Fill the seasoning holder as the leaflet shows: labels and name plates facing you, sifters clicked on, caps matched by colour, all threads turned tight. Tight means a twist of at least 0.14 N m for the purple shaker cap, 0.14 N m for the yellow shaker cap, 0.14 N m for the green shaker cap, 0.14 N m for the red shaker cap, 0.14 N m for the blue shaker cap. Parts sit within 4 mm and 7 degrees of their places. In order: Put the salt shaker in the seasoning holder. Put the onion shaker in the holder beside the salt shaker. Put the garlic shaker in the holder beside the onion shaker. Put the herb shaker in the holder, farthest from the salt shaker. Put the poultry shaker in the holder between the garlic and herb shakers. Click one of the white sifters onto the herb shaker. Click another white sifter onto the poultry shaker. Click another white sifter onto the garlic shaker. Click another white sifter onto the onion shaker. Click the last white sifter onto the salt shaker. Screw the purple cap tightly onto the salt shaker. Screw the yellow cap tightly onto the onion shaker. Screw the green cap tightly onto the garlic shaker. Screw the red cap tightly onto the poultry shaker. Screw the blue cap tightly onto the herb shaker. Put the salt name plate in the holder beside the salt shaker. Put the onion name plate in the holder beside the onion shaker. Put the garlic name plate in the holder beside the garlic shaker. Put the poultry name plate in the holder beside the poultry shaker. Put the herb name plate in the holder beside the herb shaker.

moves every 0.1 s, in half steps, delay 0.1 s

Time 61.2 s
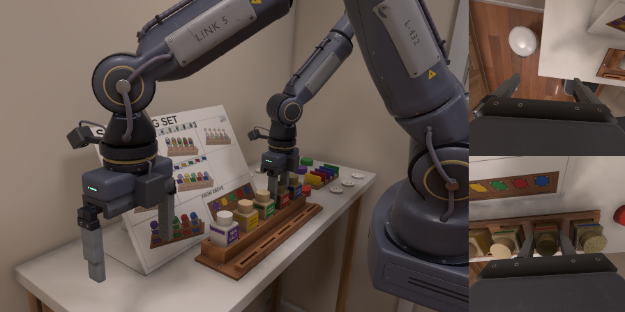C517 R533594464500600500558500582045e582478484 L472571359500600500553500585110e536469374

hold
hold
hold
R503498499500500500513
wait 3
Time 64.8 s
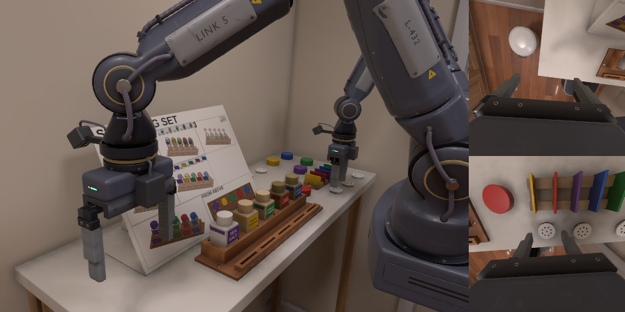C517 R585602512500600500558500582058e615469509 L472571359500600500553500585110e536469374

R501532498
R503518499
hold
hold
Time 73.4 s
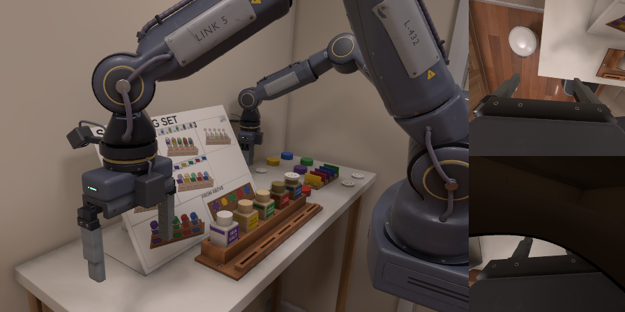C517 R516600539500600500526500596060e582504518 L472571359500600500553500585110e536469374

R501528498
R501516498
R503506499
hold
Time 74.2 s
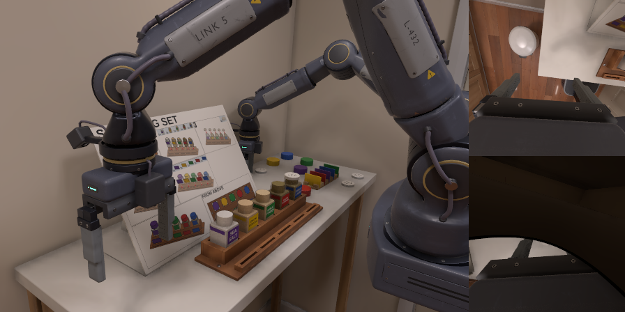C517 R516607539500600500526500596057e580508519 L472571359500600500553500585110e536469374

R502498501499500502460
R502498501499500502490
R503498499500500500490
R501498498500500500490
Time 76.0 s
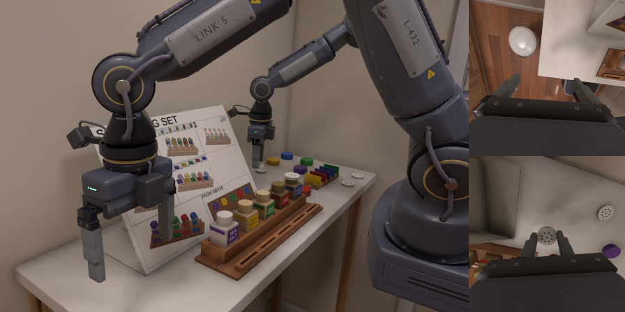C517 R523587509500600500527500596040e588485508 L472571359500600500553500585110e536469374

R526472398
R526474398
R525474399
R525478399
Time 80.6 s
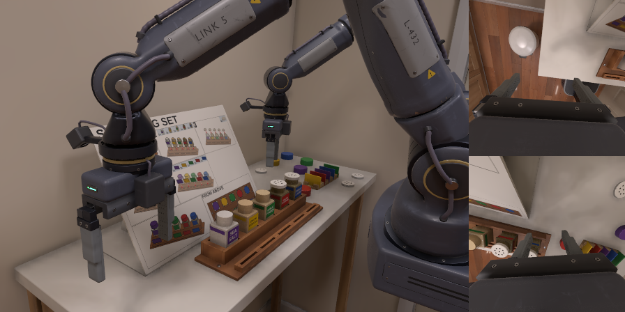C517 R531581499500600500526500596060e595476503 L472571359500600500553500585110e536469374

R498522606
R497522608
R498522606
R497522603
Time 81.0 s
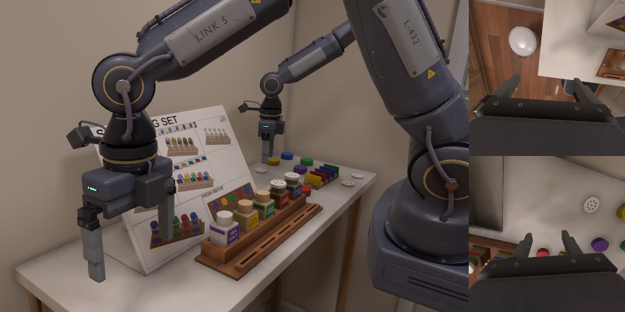C517 R530586523500600500526500596060e594483513 L472571359500600500553500585110e536469374

R497526603
R498530599
R498536580
R498540554
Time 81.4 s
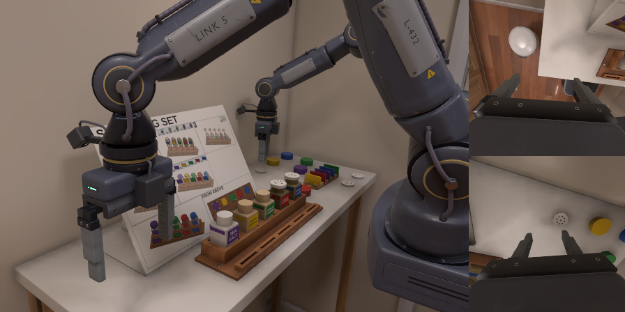C517 R529592545500600499526501596060e593494521 L472571359500600500553500585110e536469374

R500530526
R500514507
R503504499
hold
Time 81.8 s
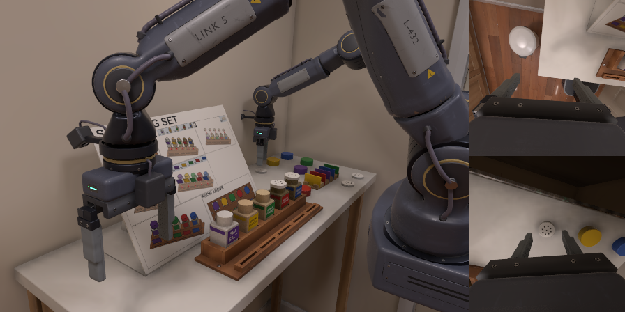C517 R529598552500600500526500596060e591501524 L472571359500600500553500585110e536469374

hold
hold
hold
R501518498
R503534499
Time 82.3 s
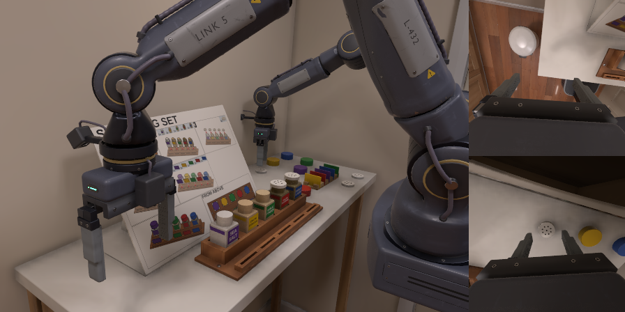C517 R529599552499600500526500596060e591500524 L472571359500600500553500585110e536469374

R503540499
R503532499
R503518499
hold
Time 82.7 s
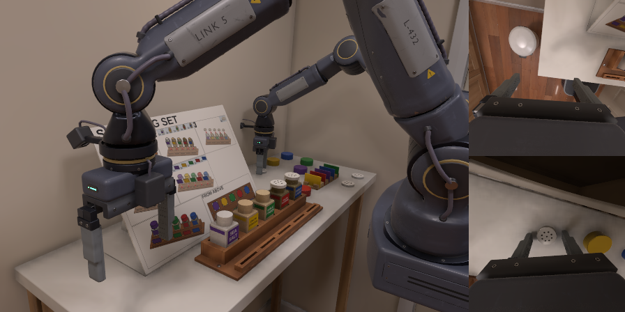C517 R529607552500600500526500596060e589505525 L472571359500600500553500585110e536469374

hold
R501498498500500500460
R501498498500500500460
R503498499500500500460
hold
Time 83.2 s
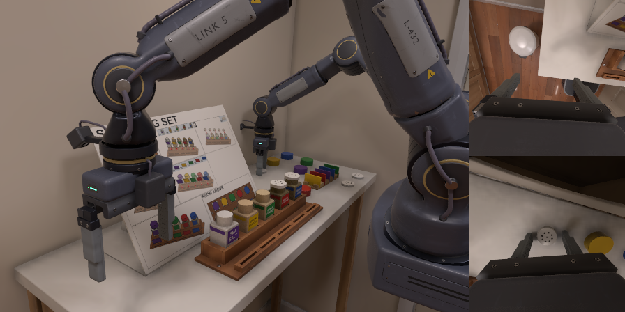C517 R529607552500600500527500596060e589505525 L472571359500600500553500585110e536469374

R502498501500500500460
R502498501500500500460
hold
hold
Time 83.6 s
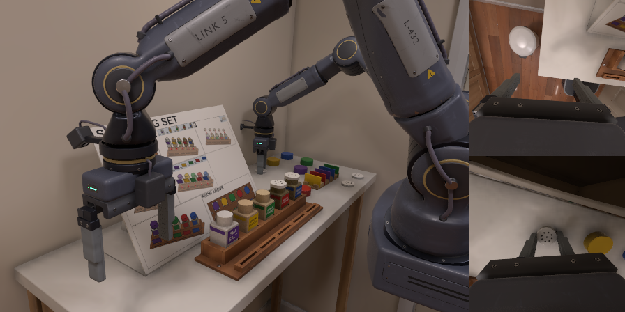C517 R529607552500600500527500596040e589505525 L472571359500600500553500585110e536469374

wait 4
R501470484
R500442464
R498434437
R497440412
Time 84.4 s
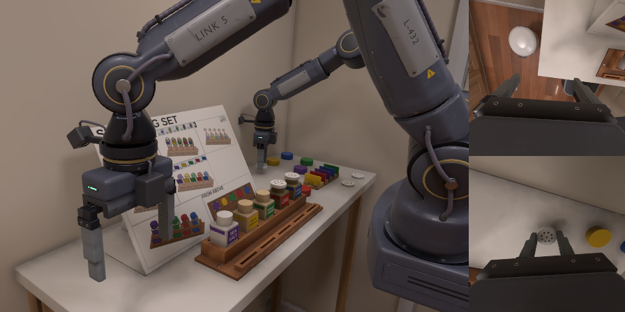C517 R529599547500600500527500596040e590500523 L472571359500600500553500585110e536469374

R497450402
R496458397e503456462
R495466394e500464464
R496470392
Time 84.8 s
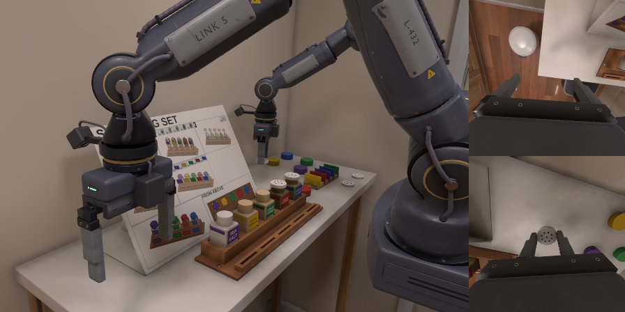C517 R527589525500600500527500596040e592488515 L472571359500600500553500585110e536469374

R496472392
R494474391
R496474392
R497476395
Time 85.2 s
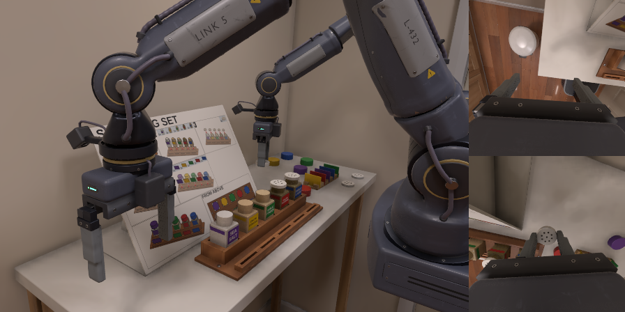C517 R526583502500600500527500596040e590480505 L472571359500600500553500585110e536469374

R496476392
R495476394
R495478390
R497480391
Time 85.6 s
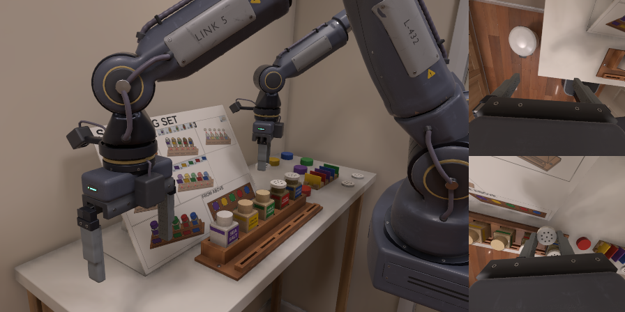C517 R524578478500600500527500596040e588476494 L472571359500600500553500585110e536469374

R496486392
R495492394
R498508415
R500522438
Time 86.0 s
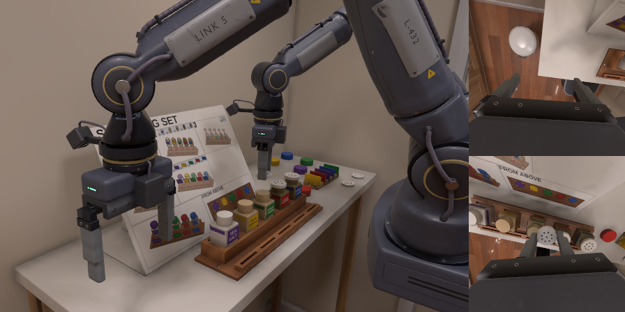C517 R523576455500600500526500596040e584475482 L472571358500600500553500585110e536469374

R500524467
R501516491
R503508502
R503504502
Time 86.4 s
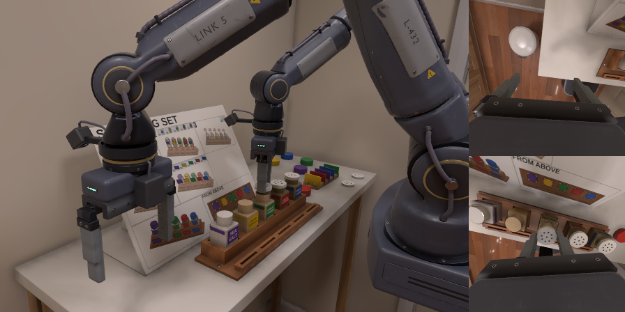C517 R522581448500600500527500596040e581477477 L472571359500600500553500585110e536469374

hold
hold
hold
R503500502
R503502502
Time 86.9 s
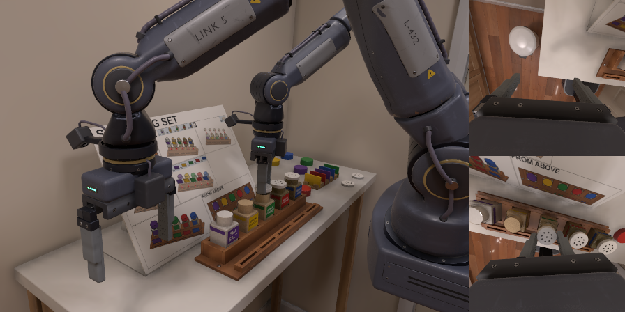C517 R522581448500600500527500596040e580477477 L472571359500600500553500585110e536469374

R504506501
R503508499
R502510501
R502510501
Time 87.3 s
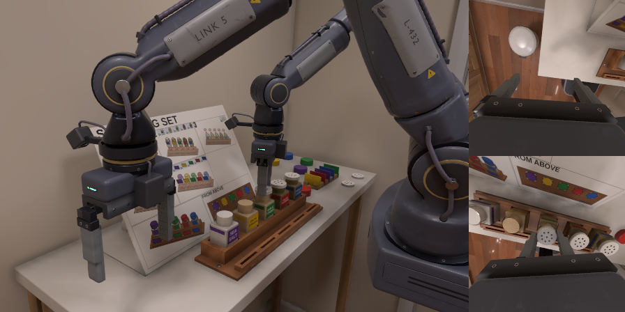C517 R522583448500600500527500596040e580478477 L472571359500600500553500585110e536469374

R504510501
R504510501
R504512501
R504516501
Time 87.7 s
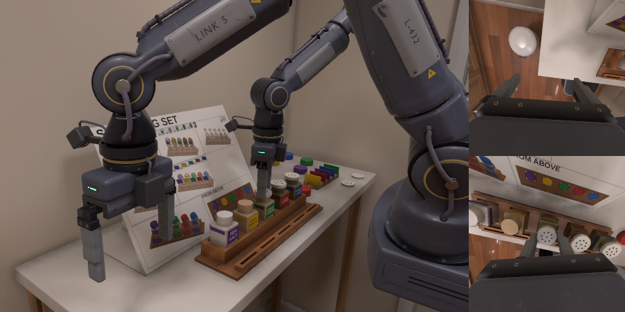C517 R522584449500600500527500596040e579478476 L472571359500600500553500585110e536469374

R504522501
hold
R504518501
hold
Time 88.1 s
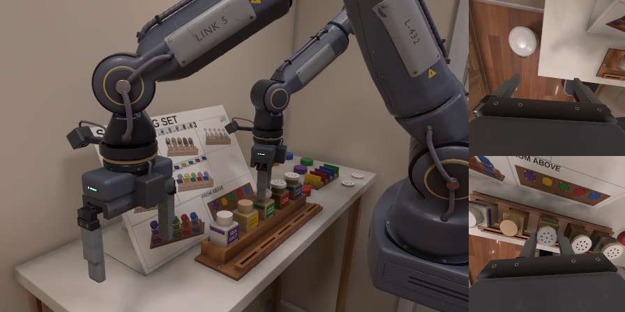C517 R522585449499600500527500596041e579479476 L472571359500600500553500585110e535469375

hold
R504506501
R503500499500500500520
R503498499
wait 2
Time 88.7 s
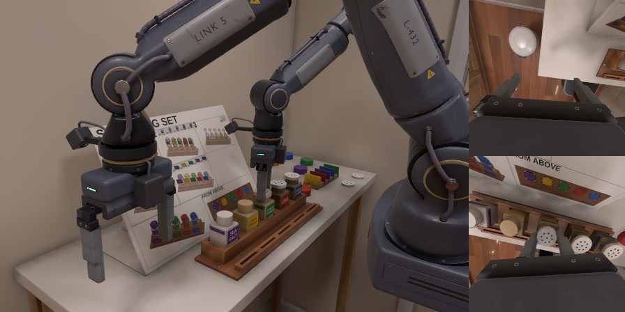C517 R522585449500600500527500596043e579479476 L471571359500600500553500585110e536469374

hold
hold
R505494503
R512470510
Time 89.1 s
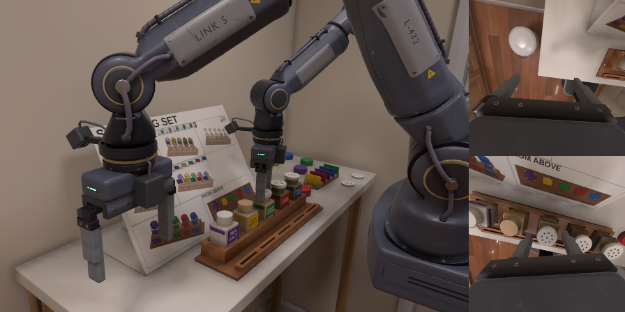C517 R522585448500600500527500596060e579479476 L472571359500600500553500585110e536469374

R522446521
R544446543e550466540
R564462563
R572480576
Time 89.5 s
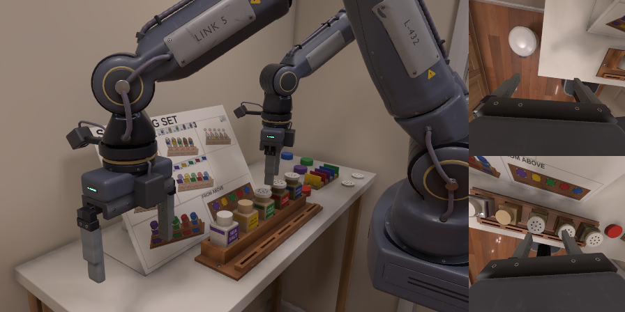C517 R529576455499600500527500596060e586473481 L472571358500600500553500585110e536469374

R575494575
R575506575
R574512577
R576514578
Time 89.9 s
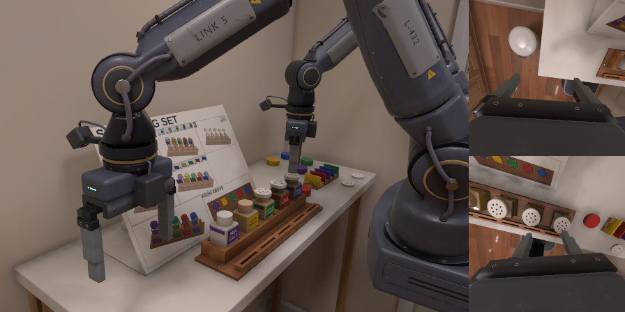C517 R545575472499600500527500596060e601466491 L472571359500600500553500585110e536469374

R577516576
R573518574
R575518575
R577518576
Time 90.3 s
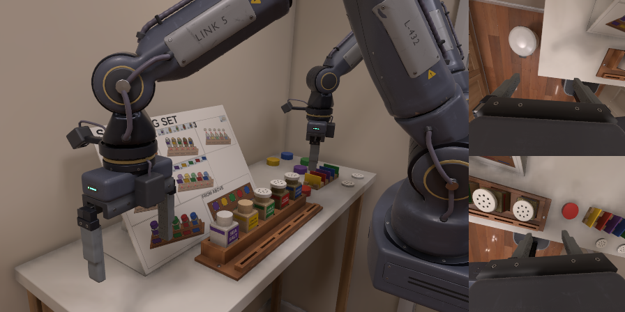C517 R561579489499600500527500596060e613464498 L472571359500600500553500585110e536469374

R573518574
R576518578
R575520575
R575524575
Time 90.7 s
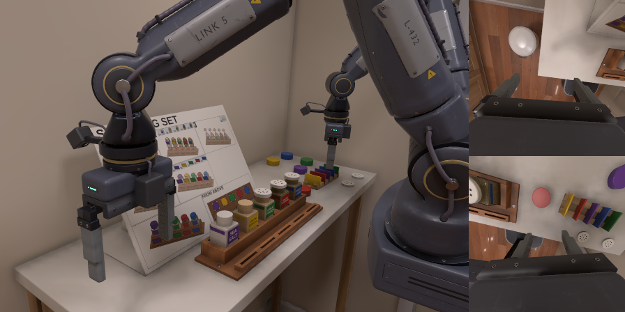C517 R577583505499600500527500596060e624463502 L472571359500600500553500585110e536469374

R573526574
R572532573501500498500
R566538567
R553544554
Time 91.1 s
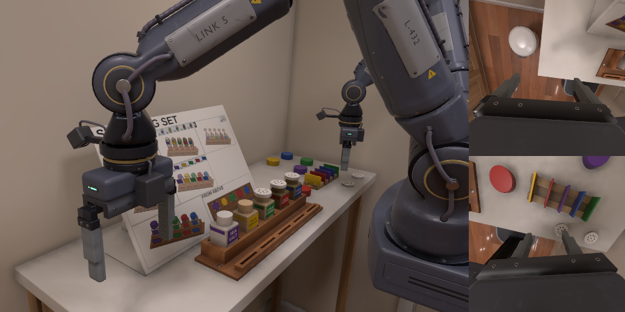C517 R592590521500600500527500596060e631464507 L472571359500600500553500585110e536469374

R535546535
R518532516
R507516504
hold
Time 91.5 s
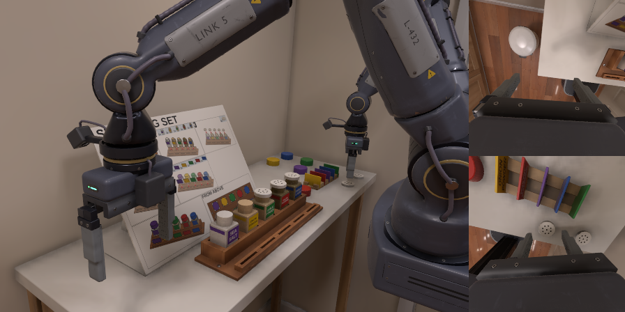C517 R599598528500600500527500596060e630469513 L472571359500600500553500585110e536469374

hold
hold
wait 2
R501518498
R501536498
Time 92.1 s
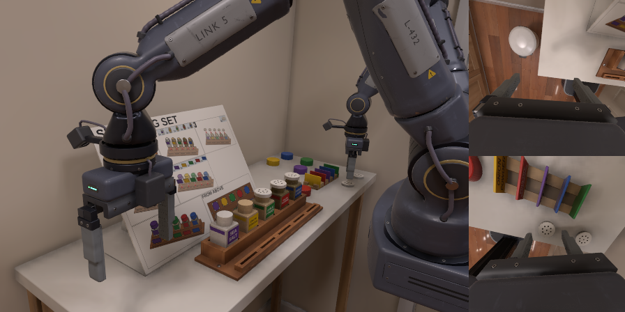C517 R599599528500600500527500596060e629469514 L472571359500600500553500585110e536469374

R500540500
R500532500
R503518499
hold
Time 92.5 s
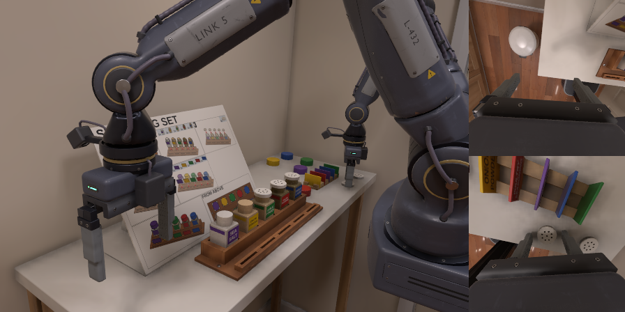C517 R598606528500600500527500596060e622474518 L472571359500600500553500585110e536469374

hold
R500500500500500500460
R500500500500500500460
R501498498500500500460
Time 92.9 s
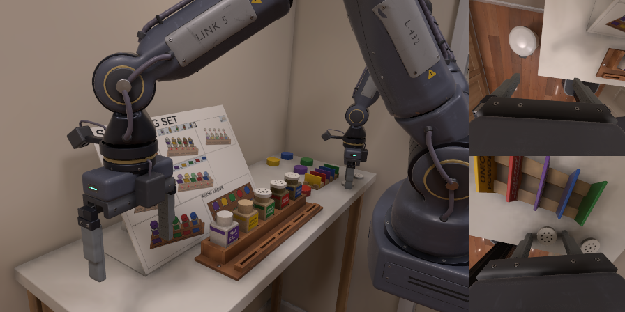C517 R598607528500600500527500596060e622474519 L472571359500600500553500585110e536469374

R503498499
hold
R502500501500500500460
R501500498500500500490
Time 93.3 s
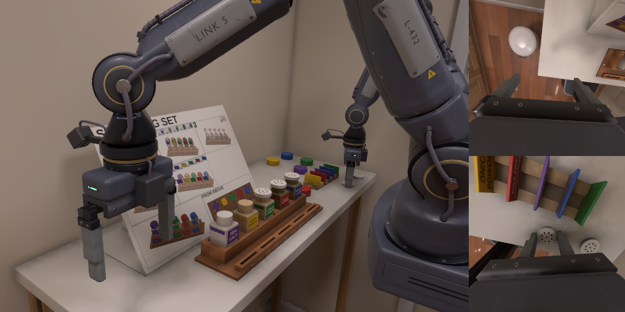C517 R599607528500600500527500596040e622474518 L472571359500600500553500585110e536469374

R501500498500500500490
R501500498500500500490
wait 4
R494470487
R485440469
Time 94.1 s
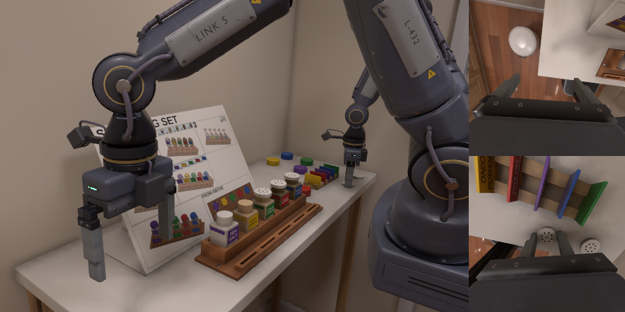C517 R598606527501600500527500596040e621474518 L472571359500600500553500585110e536469374

R472434444
R459444423
R452456412
R449466407
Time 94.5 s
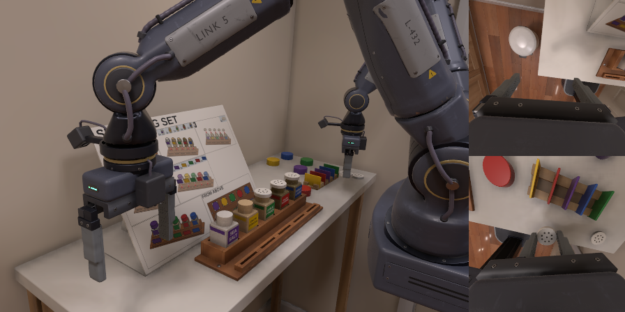C517 R591593514500600501527499596040e626466508 L472571359500600500553500585110e536469374

R446472403499500502500
R446478403
R444480406e461498475
R439480407
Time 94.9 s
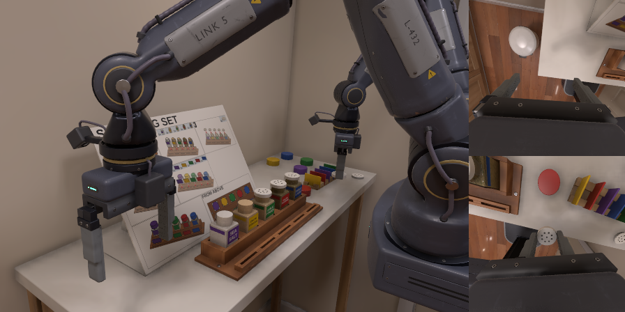C517 R579588493500600501527499596040e620462499 L472571359500600500553500585110e536469374

R435480410
R432480410
R430480416
R427478421
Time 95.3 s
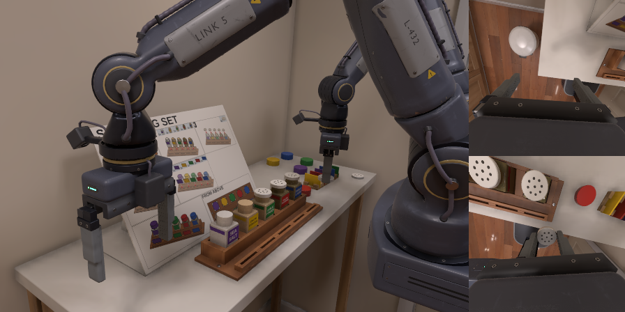C517 R564583474500600501527499596040e610462492 L472571359500600500553500585110e536469374

R420478424
R420480429
R414480430
R412480433
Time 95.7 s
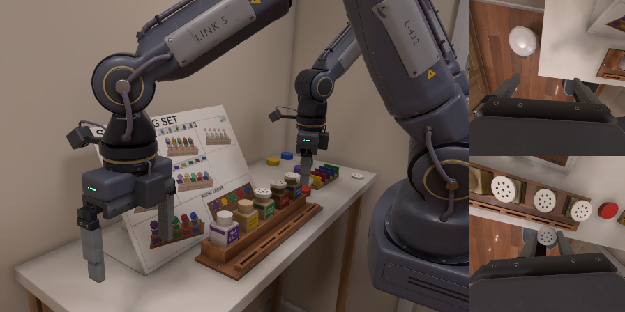C517 R546579457500600500527500596040e598465484 L472571359500600500553500585110e536469374

R412482438
R411484439
R411490439
R413498439
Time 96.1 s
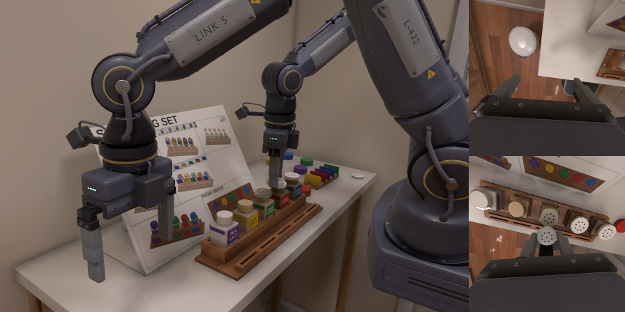C517 R526575443501600500527500596040e586472475 L472571359500600500553500585110e536469374

R430514450
R452526467
R477524485
R493516496
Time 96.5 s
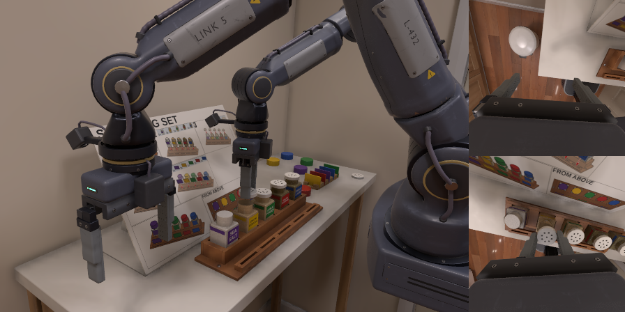C517 R512579433501600500527500596040e574483466 L472571358500600500553500585110e536469374

R502508501
R503506502
hold
hold
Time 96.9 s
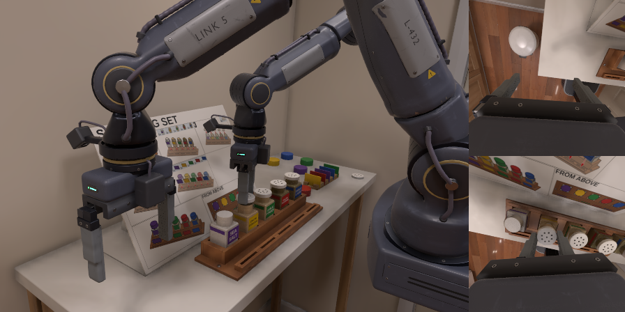C517 R512581433500600500527500596040e573484465 L472571359500600500553500585110e536469374

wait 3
R504500501
R504504501
R503506502
R503510502
R502510501
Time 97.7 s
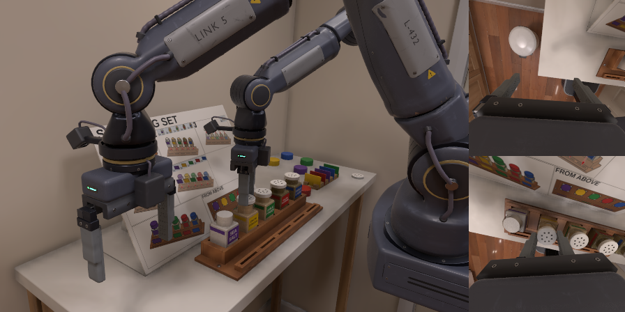C517 R512582433500600500527500596040e573485465 L472571359500600500553500585110e536469374

R503510499
R503510499
R502510501
R503514502
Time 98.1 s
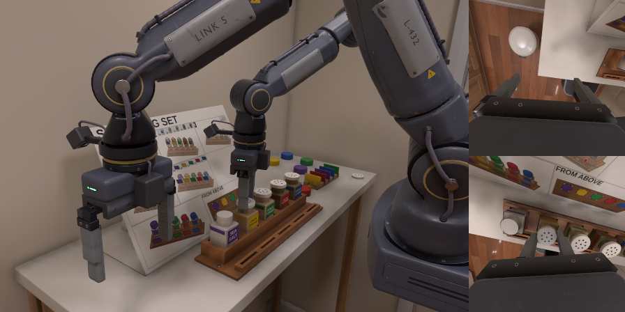C517 R512584433500600500527500596040e572485465 L472571359500600500553500585110e536469374

R504520501
R504524501
hold
hold
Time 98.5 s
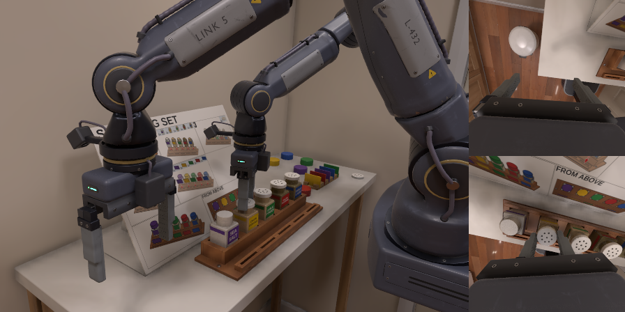C517 R512585433499600500527500596041e572486465 L472571359500600500553500585110e535469375

hold
R504506501
R503500499498500499520
R503498499
R504498501500500500500
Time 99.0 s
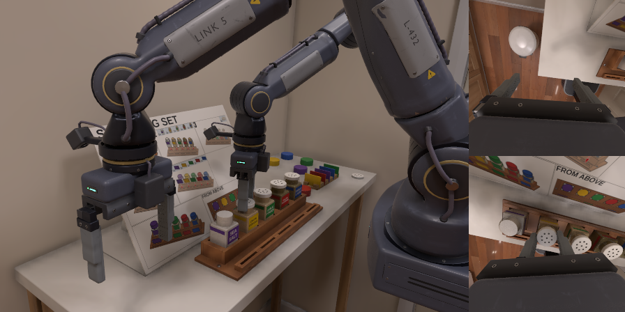C517 R512585433500600500527500596040e572486465 L471571359500600500553500585110e535469374

hold
hold
R502498501
R503494502
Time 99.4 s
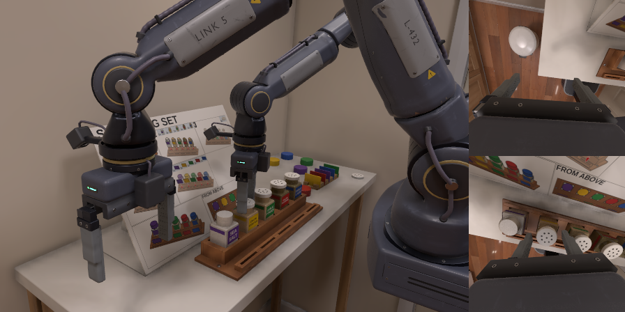C517 R512585433500600500527500596060e572486465 L472571358500600500553500585110e536469374

R512468508
R525440516
R551444536
R574470555e553450551
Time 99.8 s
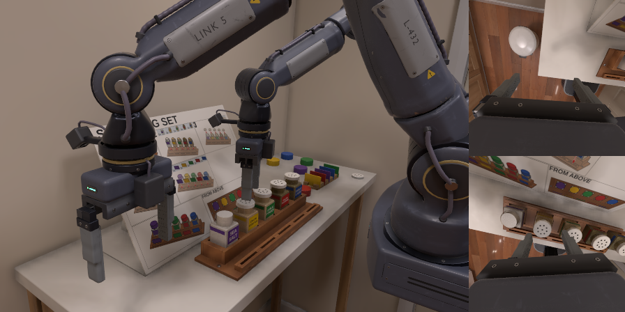C517 R515577436499600500527500596060e575481467 L472571358500600500553500585110e536469374

R588492567
R591506569
R591512569
R591514569
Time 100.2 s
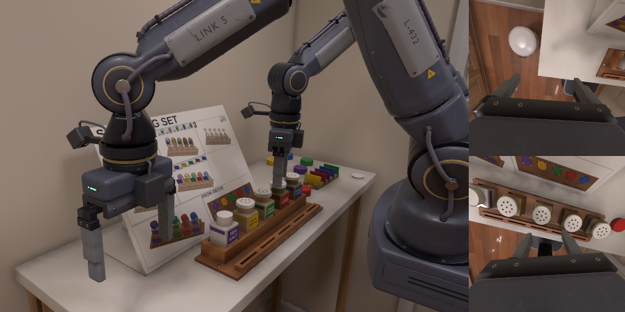C517 R534576450499600500527500596060e588471477 L472571359500600500553500585110e536469374

R591514569
R588514570
R586512573
R584512576
